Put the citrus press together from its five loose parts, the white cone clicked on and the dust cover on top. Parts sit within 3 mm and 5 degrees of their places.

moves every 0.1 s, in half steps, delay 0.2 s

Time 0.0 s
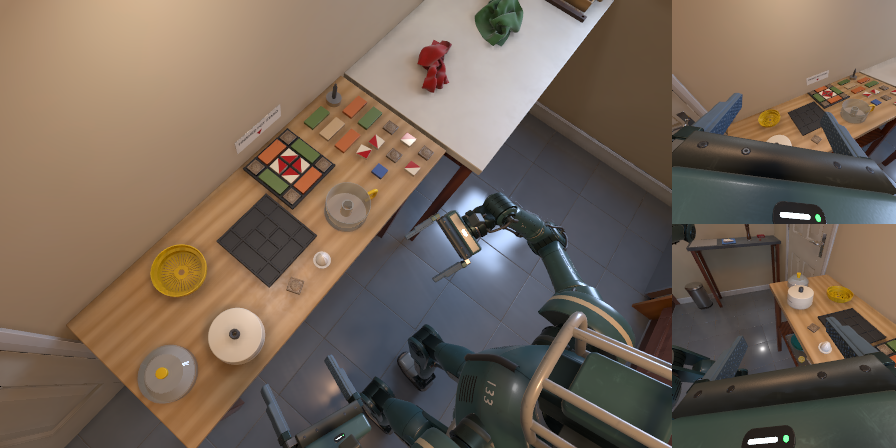C568 R572718317420535452443478579110e675745343 L501671255451525584584538537110e510709158

hold
B504499505
B514497517
B528495534
B541493549
B550492559
B556491566
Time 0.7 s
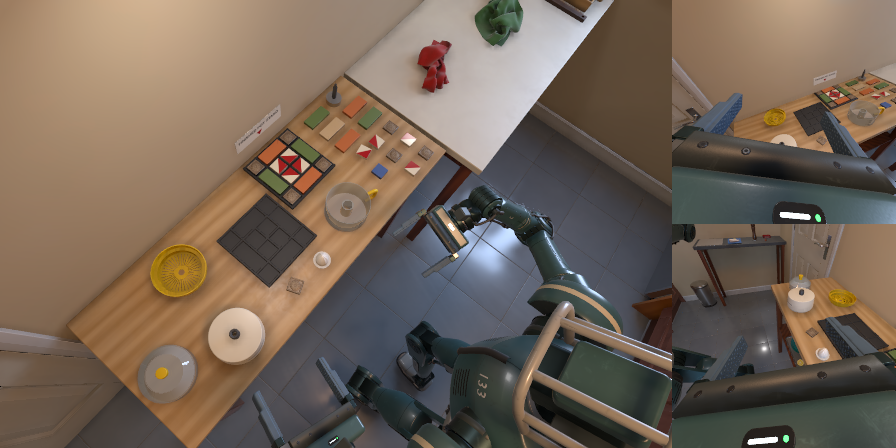C568 R562718320423535446437478575110e666745351 L496670253446525580581539543110e511709157

B556491566
B552492562
B544493554
B534494542
B521496526
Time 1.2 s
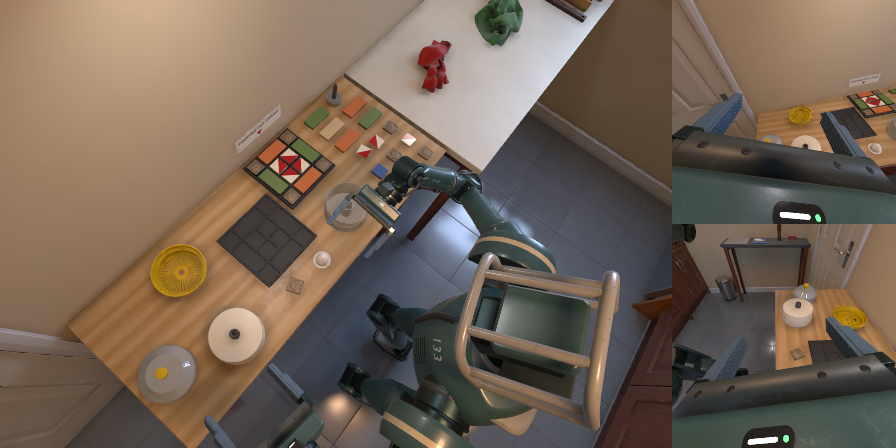C568 R525718328439535429421478557110e619745381 L477671246428525565569539562110e515709157

hold
hold
hold
hold
hold
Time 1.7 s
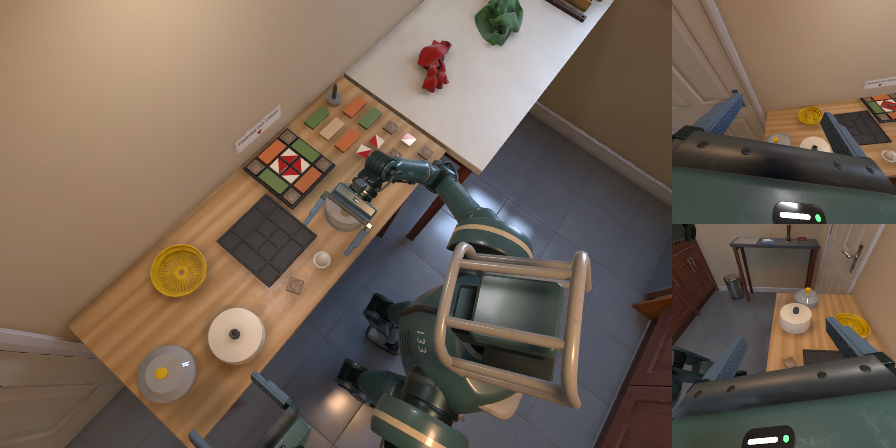C568 R515718327443535425418478552110e601745389 L473670243424525560565538566110e517709157

hold
hold
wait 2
R498502501
R490506510500506496500
R474516527499514487500e499482510
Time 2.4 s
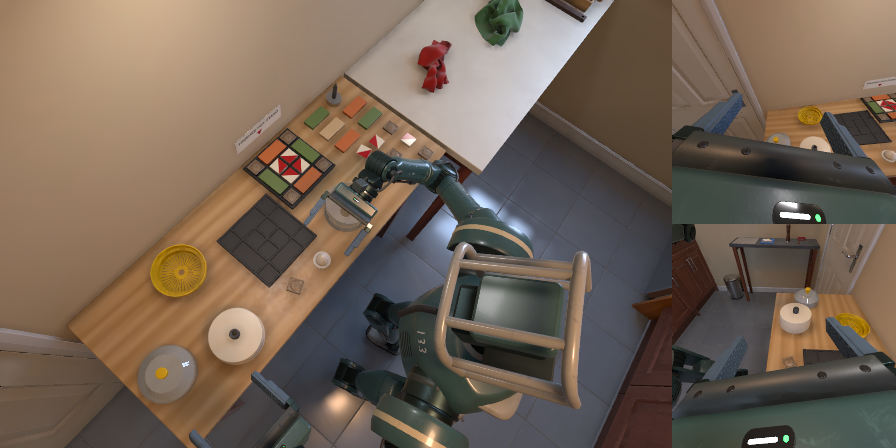C568 R515718327443535426418478552110e602745389 L473671243424525560565539566110e517709157

R460526546501522478500e498468517
R446538570500532472500e500460521
R438548596500544468500e502452524
R436554625501554465500e506444527
R444556655501564465500e512440525
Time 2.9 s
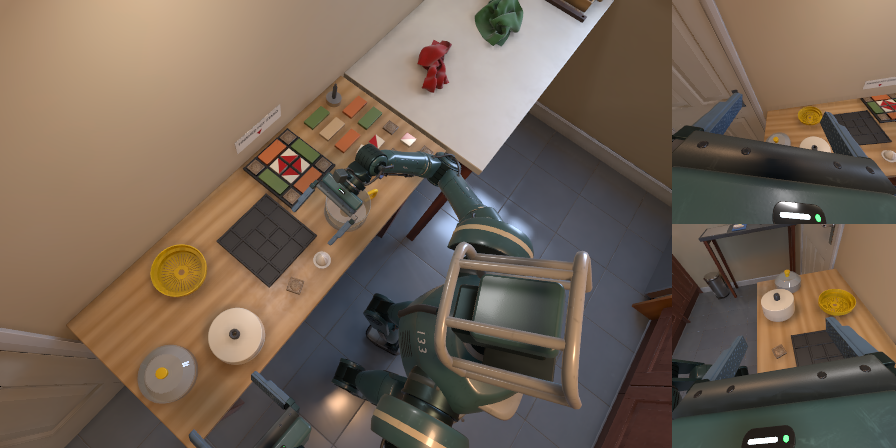C568 R505726340437547438427493568110e601740392 L473671243424525560565539566110e517709157

R459556685502574467500e518436524
R478550718504582470500e525430523
R506540739505586476500e529434518
R539528752504590484500e536438514
R570514750506590490500e544446509
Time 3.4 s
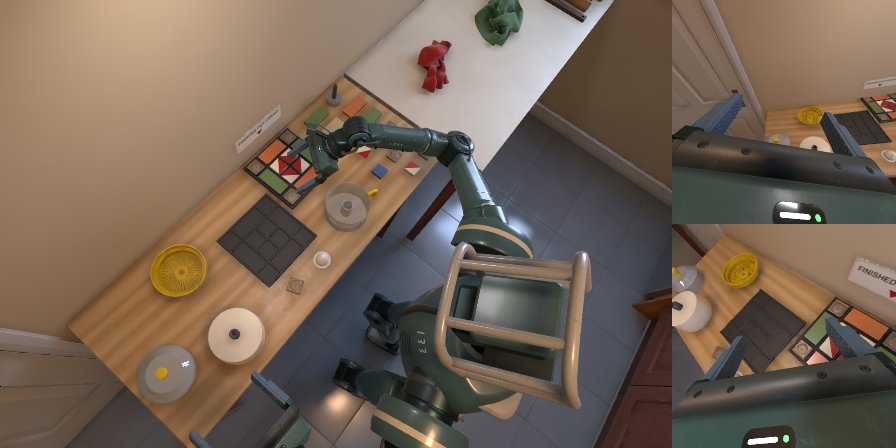C568 R494740389429569485486507599110e605723399 L473671243424525560565538566110e517709157

R595502736506586494500e544454505
R612494715506580499500e540462502
R616488682508570502500e535472501
R613486647508560502500e532474500
R594488607506544503500e527482498
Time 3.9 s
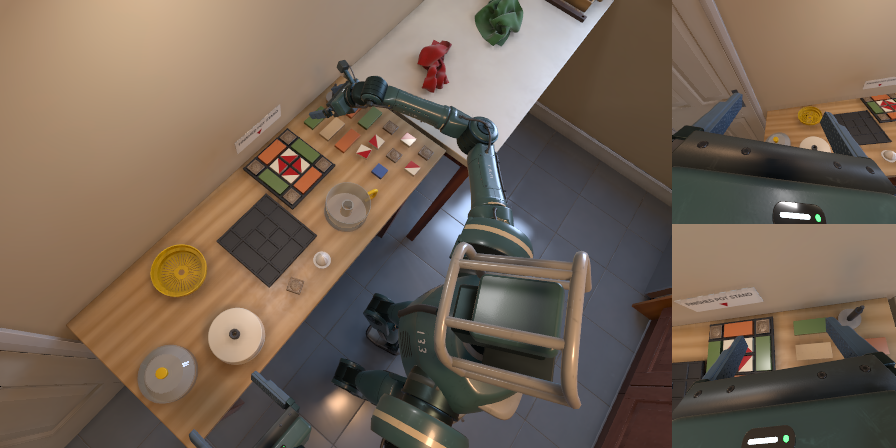C568 R516742452445573540560502580110e615709401 L473671243424525560565538566110e517709157

R569490571505530504500e518492499
R537496536503516501500e509496499
R511500512502506499500
R501500502
hold
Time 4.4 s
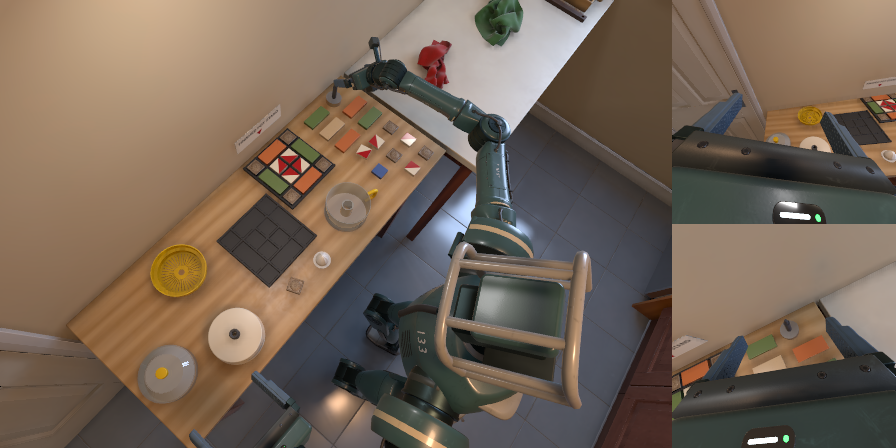C568 R535740474458570558582500558110e622705401 L473670243424525560565539566110e517709157

hold
R496508505500500500460
R490520510500500500460
R480540518500500500460
R473554525500500500460
R470562529500500500460
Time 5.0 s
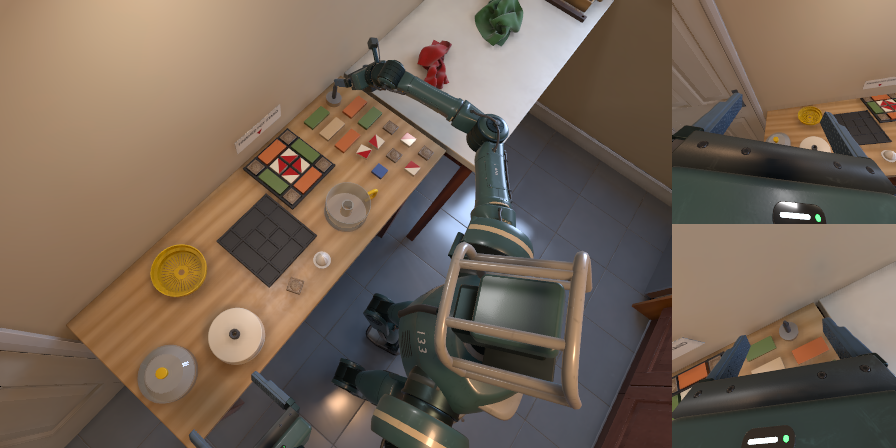C568 R534742475459569559582500557098e620706401 L473671243424525560565538566110e517709157

R472562528500500500461
R477562525
R482560522
R487556517
R487554514
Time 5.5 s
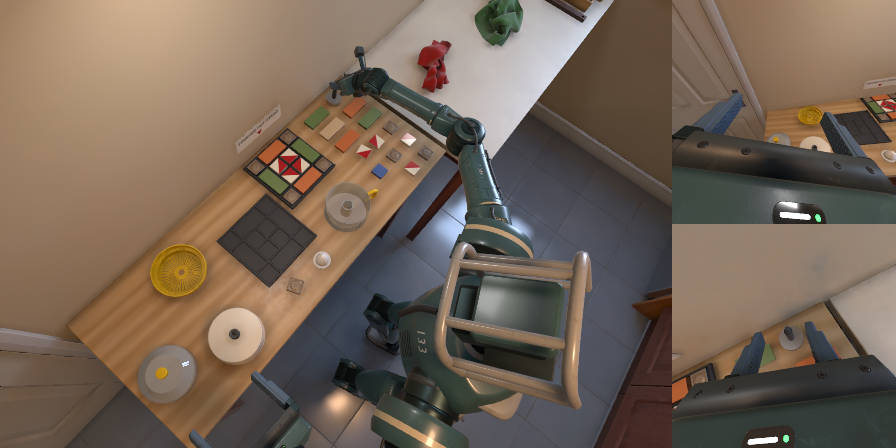C568 R527758482459570559582500558053e607712401 L473671243424525560565538566110e517709157

R491548512
R494540510
R495528507
R496518505
R498508504
